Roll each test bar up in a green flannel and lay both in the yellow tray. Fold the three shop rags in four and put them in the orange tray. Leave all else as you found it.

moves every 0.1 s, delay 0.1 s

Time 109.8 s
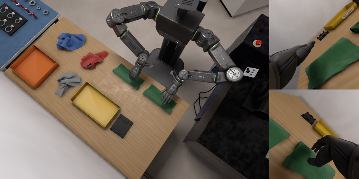C573 R506798362500600500438500422027t512520604i518559605m503559605r489559602l477561592e474721431 L562803330481595476559531575024t551415563i522383585m504373588r485382586l468401576e656746346

Lt526516496l499496496
Lt530518494
Lt526518494i500499499
Lt521521492
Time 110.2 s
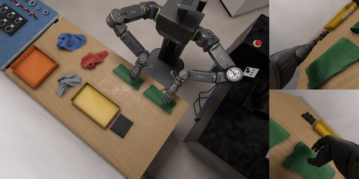C573 R506798362500600500438500422027t512520604i518559605m503559605r489559602l477561592e474721431 L562803330481595476559531575041t575429558i522379582m504371586r485378582l466397572e656746346

Lt518521492l500500499
Lt514518493
Lt511519492l500500499
Lt511524489
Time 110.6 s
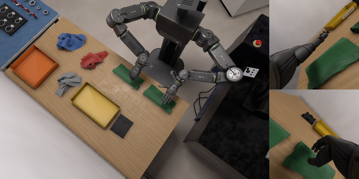C573 R506798362500600500438500422027t512520604i518559605m503559605r489559602l477561592e474721431 L562803330481595476559531575064t593451550i522379581m504371586r485378582l467397571e656746346

Lt509527488
Lt507528487
Lt503528486
Lt501521489
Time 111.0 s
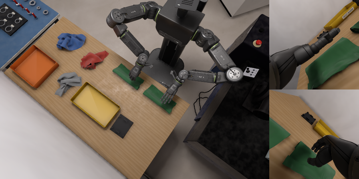C573 R506798362500600500438500422027t512520604i518559605m503559605r489559602l477561592e474721431 L562803330481595476559531575080t603480537i522379581m504371586r485378582l466397571e656746346

hold
hold
L495510503498500501500
L491520505496500503500
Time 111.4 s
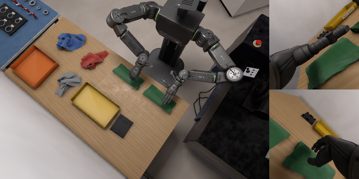C573 R506798362500600500438500422027t512520604i518559605m503559605r489559602l477561592e474721431 L562804330481595475559532574080t604494530i522379581m504371586r485378582l466397571e655746345

L487528507494500504500
L486530508494501505500
L486530508494500505500
L487529507494500505500e477522493
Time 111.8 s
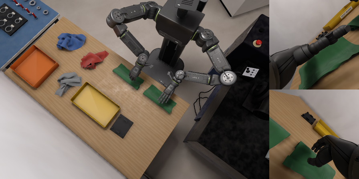C573 R506798362500600500438500422027t512520604i518559605m503559605r489559602l477561592e474721431 L557814332476592469557539572080t603495529i522379581m504371586r485378582l466397571e648754342

L490524506e481516494
L495518504
L498514502
L500512501
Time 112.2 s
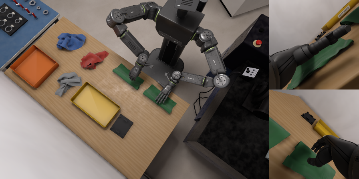C573 R506798362500600500437500422027t512520604i518559605m503559605r489559602l477561592e474721431 L554821333473590465556544570080t603495529i522379581m504371586r485378582l467397571e643759341

L500511501
L500509501
L500506501
L500505501
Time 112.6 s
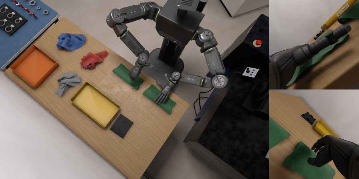C573 R506798362500600500438500422027t512520604i518559605m503559605r489559602l477561592e474721431 L554825333473590466556544571080t603495529i522379581m504371586r485378582l467397571e643760341

hold
hold
L501500501
hold
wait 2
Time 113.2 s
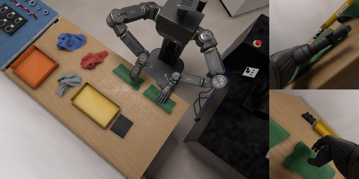C573 R506798362500600500438500422027t512520604i518559605m503559605r489559602l477561592e474721431 L555826333473590466556544570080t603496528i522379581m504371586r485378582l467397571e642761341

hold
L500501501
L500502501
hold
L500501501
hold
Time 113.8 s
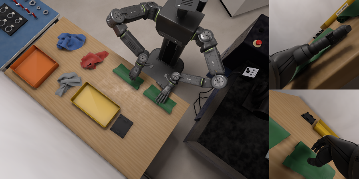C573 R506798362500600500438500422027t512520604i518559605m503559605r489559602l477561592e474721431 L554826333473590465556544570080t603496528i522378580m504371585r485377581l467397571e642762341

hold
L496500497
L493501492
L490501489
L490500488e489496497
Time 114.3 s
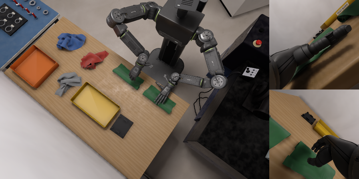C573 R506798362500600500438500422027t512520604i518559605m503559605r489559602l477561592e474721431 L553827330473590465556544571080t603496528i522378580m504371585r485377581l467397571e641762341

L489500488
L490500488l500500501
L490500488
L490500488
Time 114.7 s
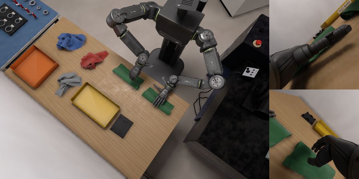C573 R506798362500600500438500422027t512520604i518559605m503559605r489559602l477561592e474721431 L549827326473590466556543570080t603496528i522379581m504371585r485378582l466396571e638761340

L490500488
L490500488
L489500488
L490500489
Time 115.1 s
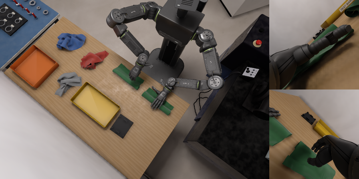C573 R506798362500600500438500422027t512520604i518559605m503559605r489559602l477561592e474721431 L545828321473590466556543571080t603496528i522379581m504371585r485378582l467397572e635761339

L493499493e492497498
L497499497
hold
hold
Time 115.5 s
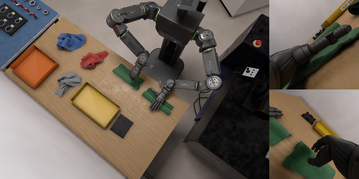C573 R506798362500600500438500422027t512520604i518559605m503559605r489559602l477561592e474721431 L543828319473590466556543571080t603496528i522379581m504371585r485378582l467397572e633760339

hold
L500489501
L501480502
L506480508
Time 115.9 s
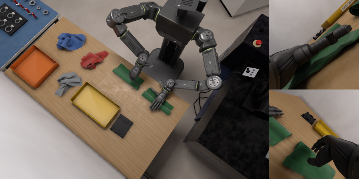C573 R506798362500600500438500422027t512520604i518559605m503559605r489559602l477561592e474721431 L544825319473590466556544571080t603496528i522379581m504371585r485378582l467397572e634759339

L511488515
L515495519501500500500e512497502
L517498521e513497502
L517499521502500499500
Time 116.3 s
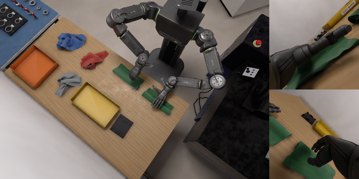C573 R506798362500600500438500422027t512520604i518559605m503559605r489559602l477561592e474721431 L547822324473590466556543571080t603496528i522379581m504371585r485378582l467397572e637758339

L516499521
L511502515
L506506508
L502509503
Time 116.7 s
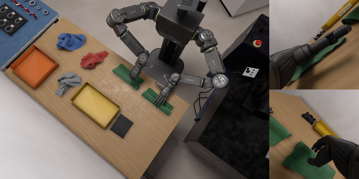C573 R506798362500600500438500422027t512520604i518559605m503559605r489559602l477561592e474721431 L552823330474591467556542571080t603496528i522379581m504371585r485378582l467397572e641758340

L500510501
L500510501
L500509501
L500506501
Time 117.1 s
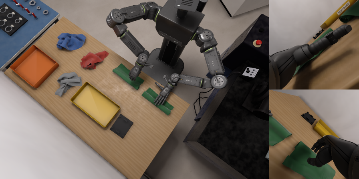C573 R506798362500600500438500422027t512520604i518559605m503559605r489559602l477561592e474721431 L552826330474591467556542571080t603496528i522379581m504371585r485378582l467397572e641760341

hold
hold
hold
L497501497
L493501493
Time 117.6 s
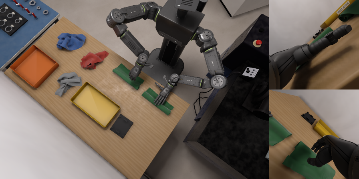C573 R506798362500600500438500422027t512520604i518559605m503559605r489559602l477561592e474721431 L552827330474591467556542571080t603496528i522378580m504371585r485377581l467397572e641761341

L491502490e490497497
L490502489
L490502488
L490502488
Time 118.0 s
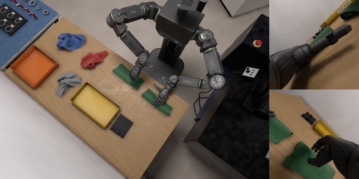C573 R506798362500600500438500422027t512520604i518559605m503559605r489559602l477561592e474721431 L549827326474591467556542571080t603496528i522378579m504371585r485377581l466395570e637760340

L490502488
L490502488
L490503488
L491503489
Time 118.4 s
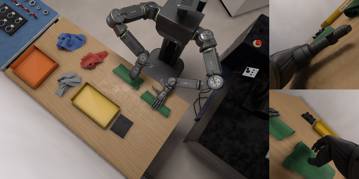C573 R506798362500600500438500422027t512520604i518559605m503559605r489559602l477561592e474721431 L546828322474591467556542571080t603496528i522378580m504371585r485378582l466395569e635760339

L494503492
hold
L499502499
L500502500
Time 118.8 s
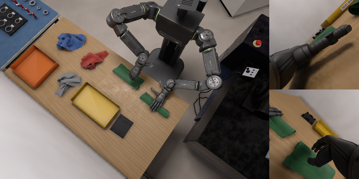C573 R506798362500600500438500422027t512520604i518559605m503559605r489559602l477561592e474721431 L544828319474591467556542571080t603496528i522378579m504371585r485378582l466395569e633760339

hold
hold
L500502500
L497503497
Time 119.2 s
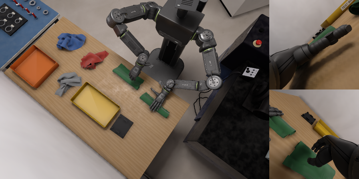C573 R506798362500600500438500422027t512520604i518559605m503559605r489559602l477561592e474721431 L544828319474591467556542571080t603496528i522378579m504371585r485378582l466395569e633760339

L494503493e492499499
L492504490e489497498
L491504488e487497498
L490504488e489501499
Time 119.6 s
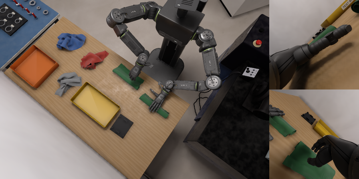C573 R506798362500600500438500422027t512520604i518559605m503559605r489559602l477561592e474721431 L541828316474591467556542571080t603496528i522378579m504371585r485378582l466395569e630760338

L490504488e488501499
L490504488e489501499
L491505488e488501499
L491504488e491504500
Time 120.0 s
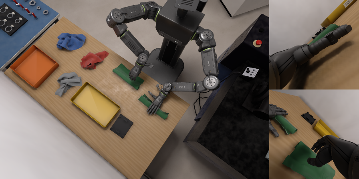C573 R506798362500600500438500422027t512520604i518559605m503559605r489559602l477561592e474721431 L538829312474591467557542571080t603496528i522378580m504371585r485378582l466395569e627759338

L491504489e490503500
L494504492e492503500
Le495502500
hold
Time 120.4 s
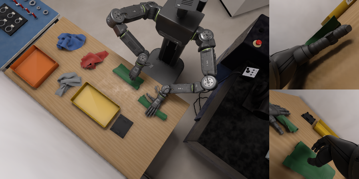C573 R506798363500600500438500422027t512520604i518559605m503559605r489559602l477561592e474721431 L535829308475591467557542571080t603496528i522379581m504371585r485378582l466395570e624760338

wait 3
L500503501
hold
L500498501
L501491501
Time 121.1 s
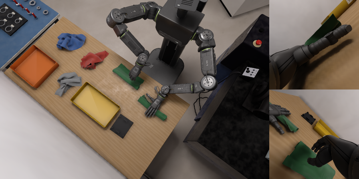C573 R506798362500600500438500422027t512520604i518559605m503559605r489559602l477561592e474721431 L535829308475591467557542571080t603496528i522379581m504371585r485378582l466395570e624759338

L501485501
L500479501
L504481506500500500500
L510486513
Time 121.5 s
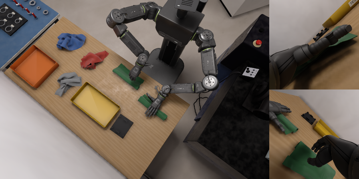C573 R506798362500600500438500422027t512520604i518559605m503559605r489559602l477561592e474721431 L535823308474591467556542571080t603496528i522379581m504371585r485378582l466396571e626756338

L515492519
L517494521
L517495522e515495501
L518495523
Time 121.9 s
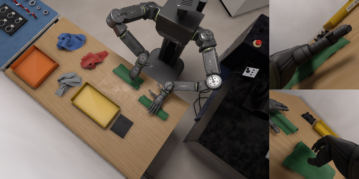C573 R506798362500600500438500422027t512520604i518559605m503559605r489559602l477561592e474721431 L540821314474591467556542571080t603496528i522379581m504371585r485378582l466396571e631756338

L514498518
L508504511
L503510505
L501512502
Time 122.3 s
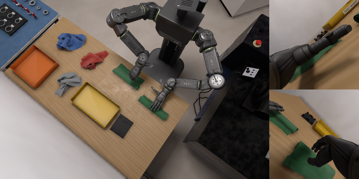C573 R506798362500600500438500422027t512520604i518559605m503559605r489559602l477561592e474722432 L544822320474591467557542571080t603496528i522379581m504371585r485378582l466396571e635756339

L500512501
L500512501
L500509501
L500505501
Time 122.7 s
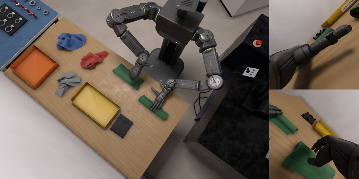C573 R506798362500600500438500422027t512520604i518559605m503559605r489559602l477561592e474722432 L544826320474591467557542571080t603496528i522379581m504371585r485378582l466396571e634759339

hold
hold
hold
L497500496
L493501492
